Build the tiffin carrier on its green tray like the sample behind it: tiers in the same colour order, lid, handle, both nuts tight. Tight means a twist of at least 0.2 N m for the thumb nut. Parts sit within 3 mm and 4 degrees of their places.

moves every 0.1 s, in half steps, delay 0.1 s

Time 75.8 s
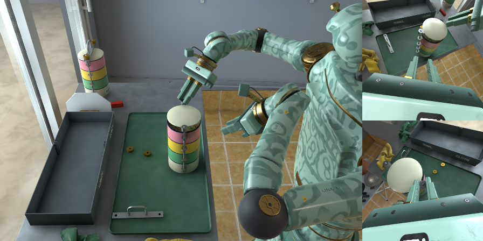C539 R501667477447571454434500575018e577648553 L532656430442571539556500583023e539633343

hold
hold
R502504499499498498500
R500512500
R500514500
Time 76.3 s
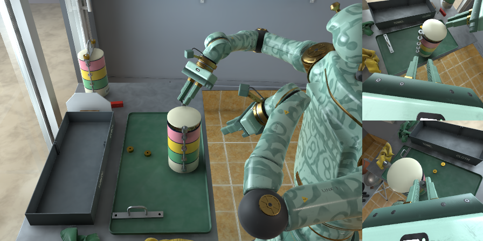C539 R501668477448571453434500575018e577649553 L532656430442571539556500583023e539633343

R502512499
R502510499
R502510499
hold
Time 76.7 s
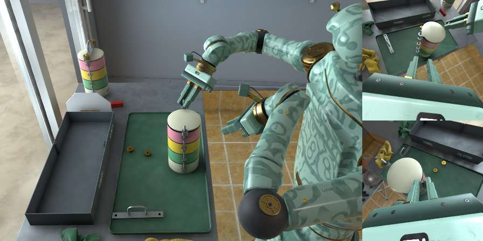C539 R501671476448571453434501575018e578650553 L532656430442571539556500583023e539633343

hold
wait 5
R500502500500500500514
hold
hold
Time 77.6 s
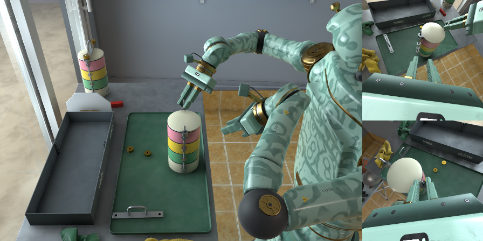C539 R501671477448571453434501575031e578650553 L532656430442571539556500583023e539633343

hold
hold
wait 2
R510478508 L483514492500490500500
R520458522 L465532484499478498500
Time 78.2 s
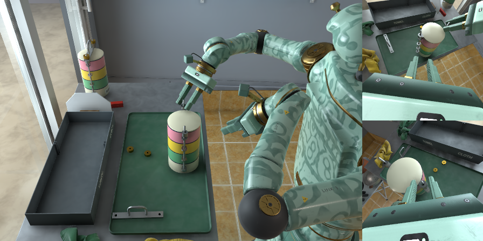C539 R502670477448571453434501575032e578649554 L531657430440571538554500584023e539633343

R516462545500502500500 L453546479499470498500
R504476569500506500500 L446552477499466498500
R490494587500508500500 L442556476499464496500
R485510593501508502500 L442558476499464496500e501530510
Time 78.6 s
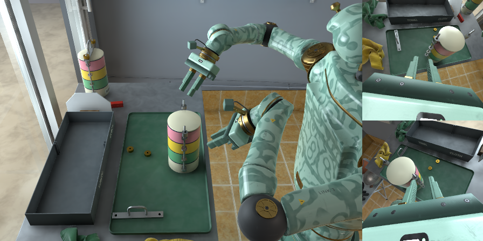C539 R503665491446571455437501577032e588642559 L519668425435573522531499595023e539638343

R485512578501506502500 L442556476498464499500e499532513
R490508556500506500500 L443556473499462498500
R495504528 L443556473499462498500
L444554475499464498500
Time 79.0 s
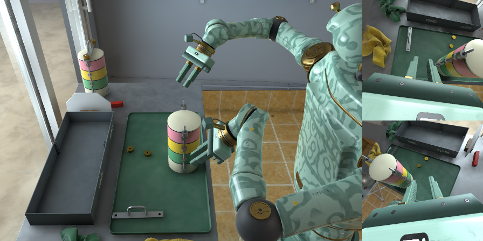C539 R500667504444571457440500580032e594639561 L506681419433574502503500600023e539645346

R501500502 L446554475499464498500
L446556475501464498500
L444556475501464498500
L446554477501464498500
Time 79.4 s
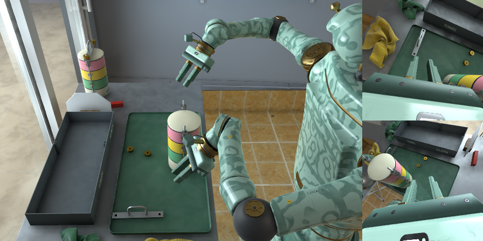C539 R500667504444571458440500580032e594639561 L493694414437576484475500597023e539650351

L448554476501464498500
L451552478501466498500
L461542483501472498500
L472528489502480499500
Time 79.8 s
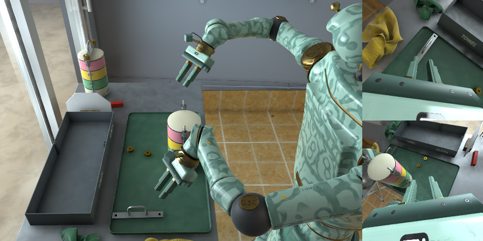C539 R500667504444571458440500580032e594639561 L482705409445578469451500587023e539655359

L486514493500490500500
L496502499
hold
hold
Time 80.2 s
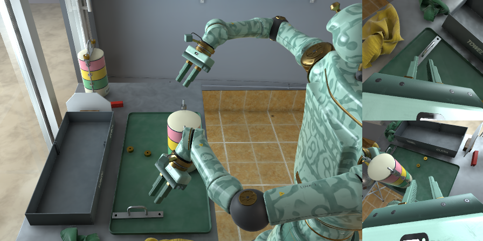C539 R500667504444571458440500580032e594639561 L480707408447578466447501585023e539656361

L491522496
L481542490
L480542489
L480534489
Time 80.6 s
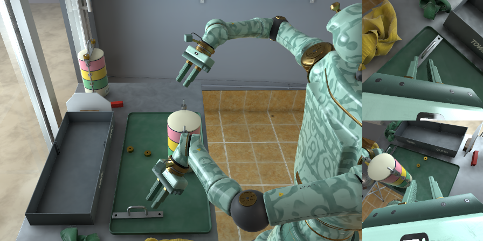C539 R500667504444571458440500580032e594639561 L477715407447578466447501585023e540659363

L482526488
L485520489
L487516491
L490514492
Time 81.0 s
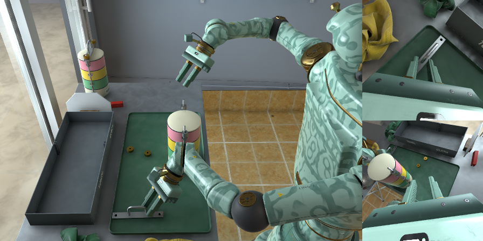C539 R500667504444571458440500580032e594639561 L472720404447578466447501585023e541660364

L495506495
hold
L500498500
L500500500500500500476
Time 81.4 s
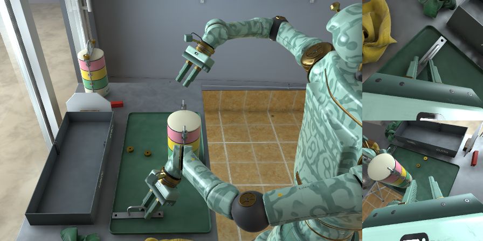C539 R500667504444571458440500580032e594639561 L472721404447578466447500585023e541661364

hold
L502498499
hold
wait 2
L500470500500502500500
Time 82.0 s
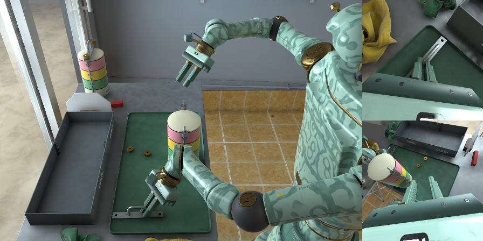C539 R500667504444571458440500580032e594639561 L472721404447578466447501585007e541661364

L501442502500504500500
L504422507500516500500
R502498499 L505412513500528500500
L505408513500532500500
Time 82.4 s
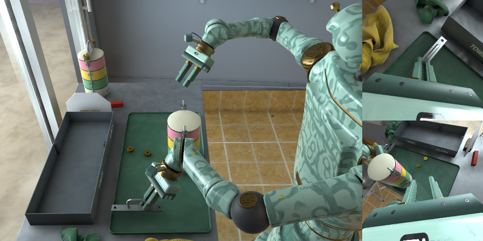C539 R500667504444571457440500580032e594639561 L472707405444578471455500589007e539654357

L505410513500534500500
L506410515500536500500
L506410517500536500500
L506410517500536500500
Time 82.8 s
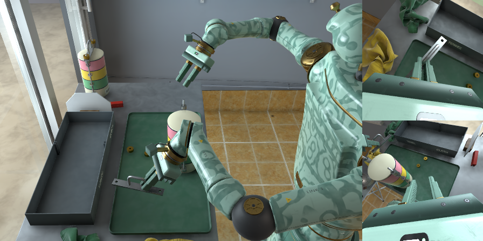C539 R500667504444571457440500580032e594639561 L474687408438578487481500598007e538645349

L506410517500534500500
L509414518500534500500
L512420522502536499500
L518430528502536499500
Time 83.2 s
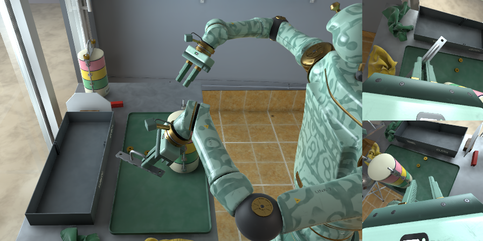C539 R500667504444571457440500580032e594639561 L476668412437578505508501600007e538637344

L522440536500534500500
L528454544500534500500
L536464553501536502500
L542476559502536501500
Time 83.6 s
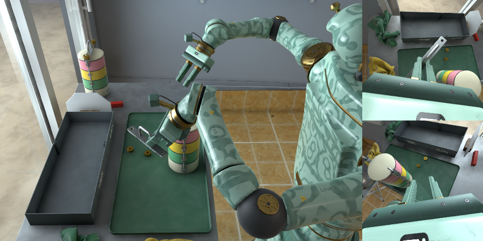C539 R500667504444571458440500580032e594639561 L482656423442578524538500592007e538633344

L546484565502536499500
L549494570500536500500
L552500573500534500500
L552502571502534499500
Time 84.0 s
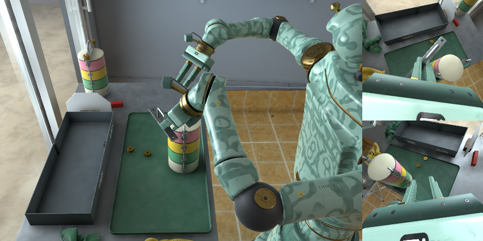C539 R500667504444571458440500580032e594639561 L491654436449578537559501580007e537634350

L551504567502536499500
L548508564500536500500
L544514557500534500500
L534514543502526499500
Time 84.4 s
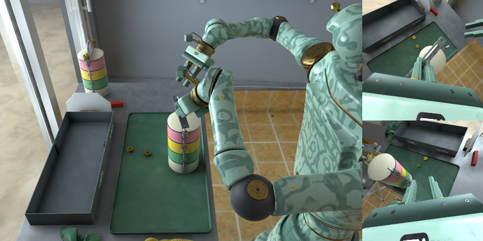C539 R500667504444571458440500580032e594639561 L503656452463578551581500559007e536637357

L522512527500518500500
L511506512500510500500
L505500503
L502498499
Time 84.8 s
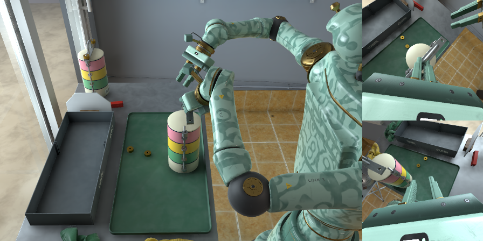C539 R500667504444571458440500580032e594639561 L506658456468578554586500552007e536639359

hold
L498500501
L485502500501500502500
L475504498500502506500
L483506496
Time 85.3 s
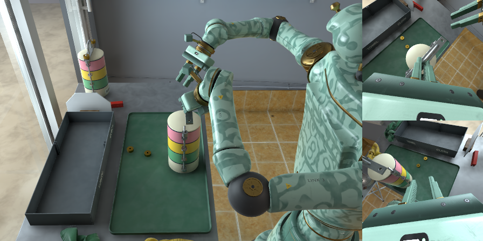C539 R500667504444571458440500580032e594639561 L504659456467578554586501551007e536640360

L495510497
L499510498
L500510500
L502508499
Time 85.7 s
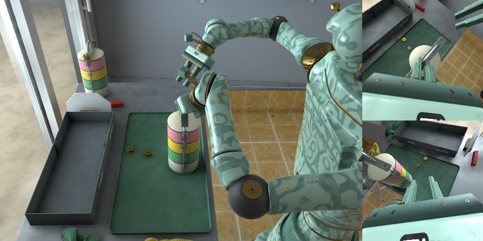C539 R500667504444571458440500580032e594639561 L502661456466577554586502551007e536642360

L502508499
hold
hold
hold
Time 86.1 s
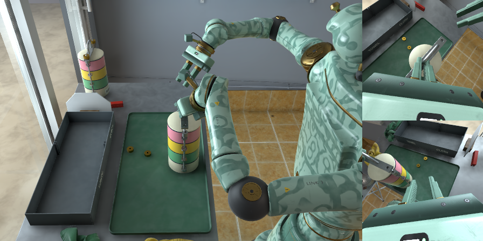C539 R500667504444571458440500580032e594639561 L502663456466577554586502551007e537643359

L502506499
L502512499
L502514499
L502514499
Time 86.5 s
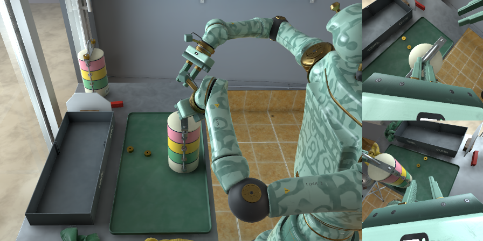C539 R500667504444571458440500580032e594639561 L502665456466577554586502551007e537645359

L502512499
L500510500
L500506500
hold
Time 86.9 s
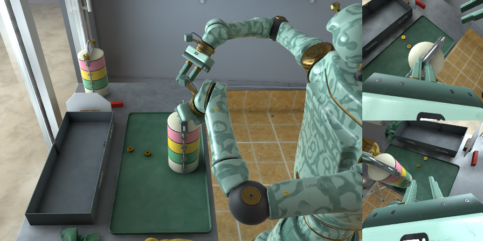C539 R500667504444571458440500580032e594639561 L502667456466577554586502551007e537646359

hold
L502498499498500501515
hold
hold
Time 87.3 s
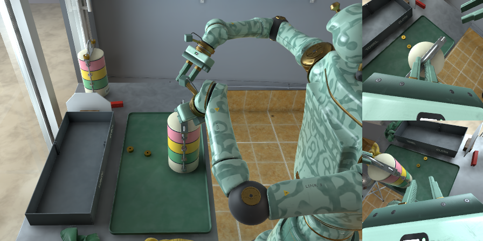C539 R500667504444571458440500580032e594639561 L502667456466577554586503551022e537646359

hold
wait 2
R482518488500502500506 L511480487
R462538475500504500500 L519462470
R447552464500504500500 L522456457
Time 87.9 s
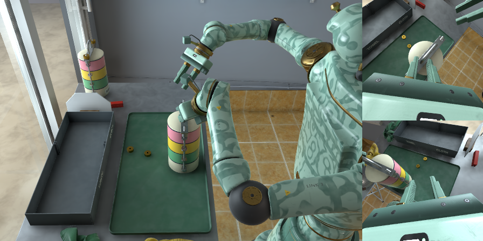C539 R496671502443571458441500581038e590643559 L504663453466577553586503551022e537644356

R438560460501506502500 L524456448502500499500
R435564457501508502500 L526474431
R433564457500508500500 L525496413504500501500
R433564457500508500500 L522508403506502500500
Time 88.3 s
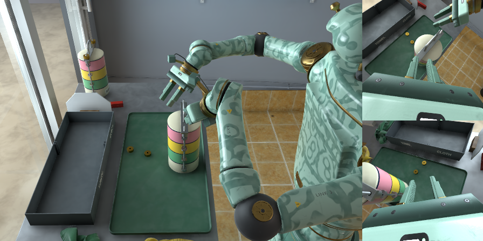C539 R482685493442571461445501583038e575655551 L509658438465576555586503551022e540642341

R433564457502508501500 L521510399506502500500
R433564457502508501500 L522510401504502501500
R433564457501506502500 L522510403504502501500
R434564459501506502500 L522510403504502501500
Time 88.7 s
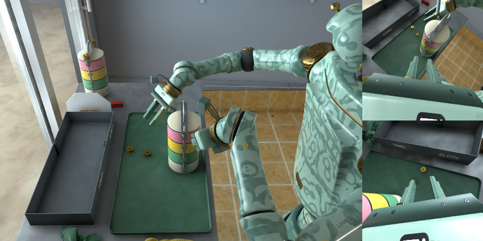C539 R466700484440571464449500586038e563665537 L514660416465573559587501550022e551647319

R438560460501508502500 L521510406504502499500
R450548467 L517508423504502499500
R463534479501504502500 L513506447
R481516490 L508504473502500499500
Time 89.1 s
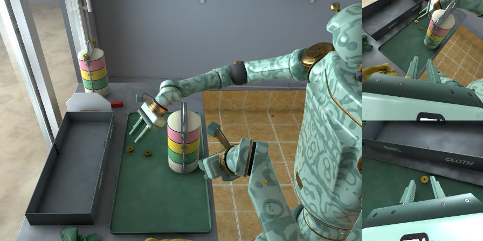C539 R455712476438571466453500588038e555670524 L518662399465571561587500549022e565648305

hold
R501498502 L502500499
hold
hold
hold
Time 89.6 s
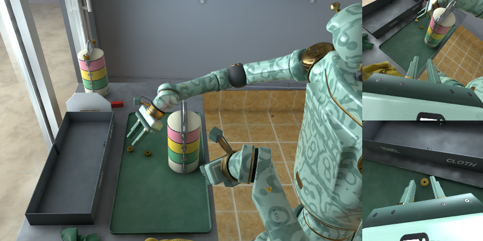C539 R454712476438571467453500588038e554670524 L518662399465571562587500549022e566649304

R500498500
R498498501
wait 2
R502498501
hold
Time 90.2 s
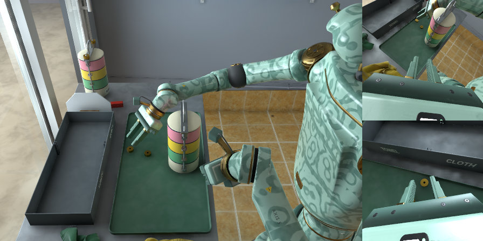C539 R454712476438571467453500588038e554670524 L518662399465571562587500549022e566649304

R498508499
R490522494500502500500
R486532493
R488534495
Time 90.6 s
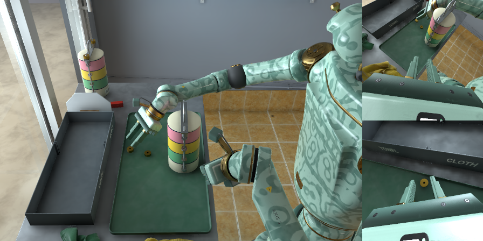C539 R452716475437571467454500589038e553671520 L518662399465571562587500549022e566649304

R493528498
R498522499
R499514498
hold
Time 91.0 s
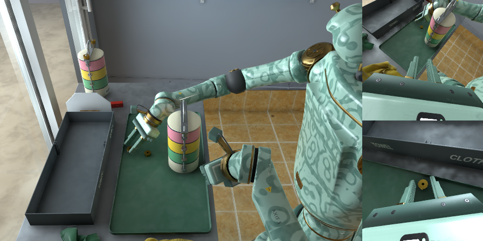C539 R451721475437571467454500589038e553673517 L518662399465571562587500549022e566649304

hold
R501498502500500500462
hold
hold
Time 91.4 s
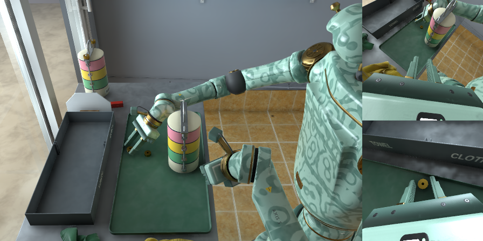C539 R451722475437571467454500589038e553673517 L518662399465571562587500549022e566649304

hold
hold
hold
hold
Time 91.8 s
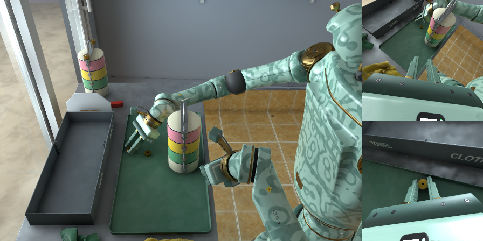C539 R451722475437571467454500589023e553673517 L518662399465571562587500549022e566649304

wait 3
R502470499
R503440497500498500500
R513418488500488500500
R524406481500480500500
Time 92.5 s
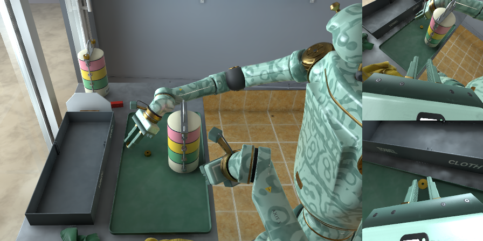C539 R452710474438571465451500587023e552669521 L518662399465571562587500549022e566649304

R529400478500476500500
R531400475499474498500
R531400475499474498500
R533400475500474500500
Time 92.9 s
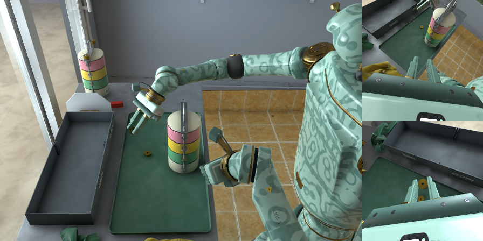C539 R458689469446571455435500576023e551659527 L518662399465571562587500549022e566649304

R539404469498472501500
R548408463498472499500
R561422455499472498500
R571436448500470500500
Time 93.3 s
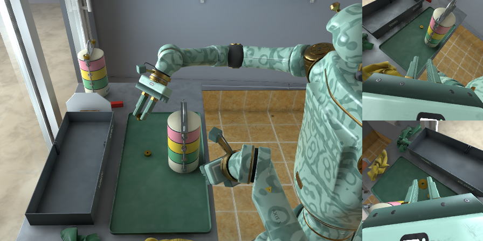C539 R469669461456571445421500562023e550651530 L518662399465571562587500549022e566649304

R580454442500470500500
R585468439499470498500
R587476436499472498500
R585482439498474501500
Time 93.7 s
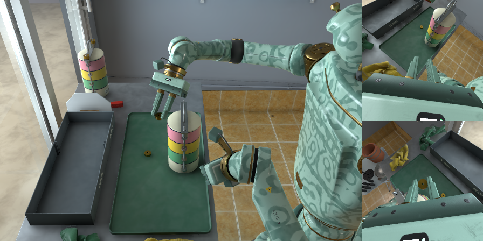C539 R487662448469571437410500543023e550648531 L518662399465571562587500549022e566649304

R570486451498478501500
R551490464499484498500
R528494480
hold
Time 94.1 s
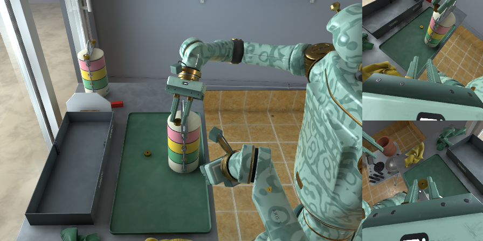C539 R498660440477571434406500533023e550648531 L518662399465571562587500549022e566649304

hold
hold
R516498506
R528500513502500499500
R522504513
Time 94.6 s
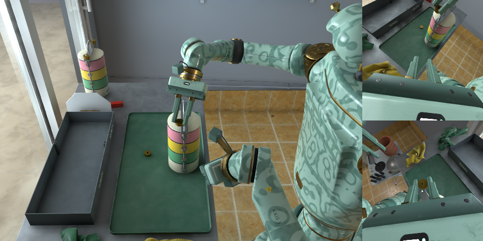C539 R500660441477571434406500533023e552648533 L518662399465571562587500549022e566649304

R510510506
R502512501
R500510500
R502508499
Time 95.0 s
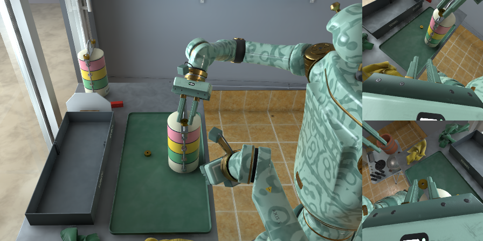C539 R502662442477572434405500533023e553649534 L518662399465571562587500549022e566649304

R502508499
hold
hold
hold
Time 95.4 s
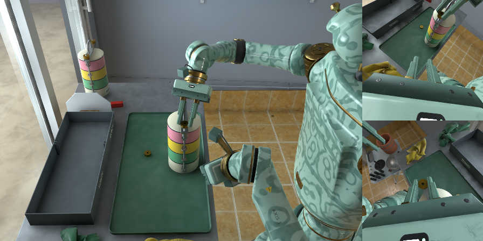C539 R502663442477572434405500533023e553650534 L518662399465571562587500549022e566649304

R501504502
R500510500
R500510500
R502508499
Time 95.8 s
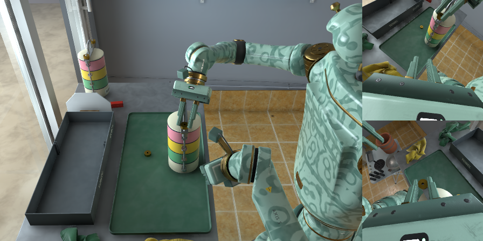C539 R502665442477572434405500533023e553651534 L518662399465571562587500549022e566649304

hold
hold
hold
R500500500501500502511
hold
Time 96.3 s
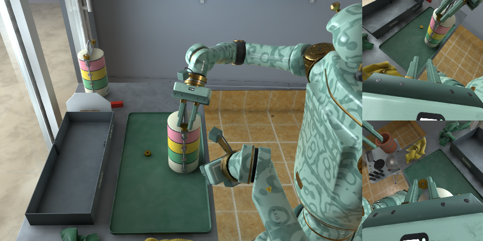C539 R502666442477572434406500533032e553651534 L518662399465571562587500549022e566649304

R502500499500500500500
hold
R502498499504500499500
R501498502511500495500
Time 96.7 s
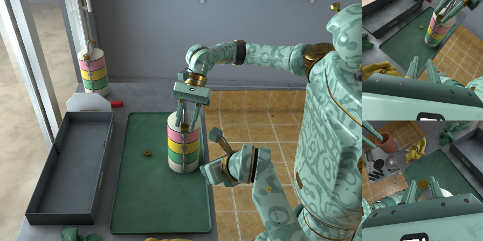C539 R502666442477572435406499533034e553651534 L518662399465571562587500549022e566649304

R500500500521500493500
R502502499527500491500
R502502501530500490500
R501500502532500490500
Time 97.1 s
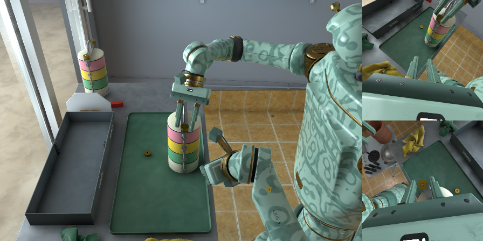C539 R502667442483586452405500533034e547643528 L518662399465571562587500549022e566649304

R501500502532500490500
R503500503530500490500
R503500503530500490500
R503502503532500490500
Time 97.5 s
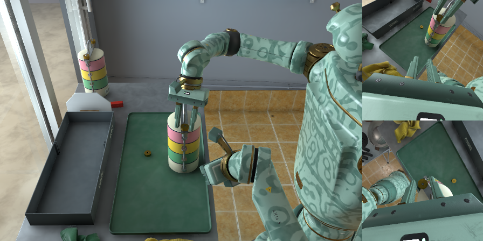C539 R503667443490595471405500532034e541632520 L518662399465571562587500549022e566649304

R503502503532502490500
R501500504530502490500
R501500504527500491500
R503500503519500493500
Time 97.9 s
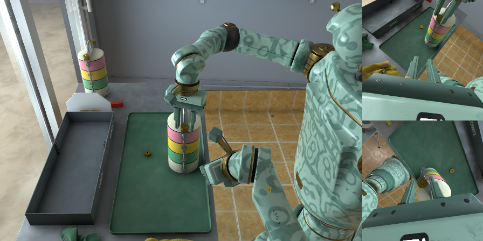C539 R503668443498600494406500533034e538623509 L518662399465571562587500549022e566649304

R503500503511500495500
R501498502506500498500
hold
R502500499
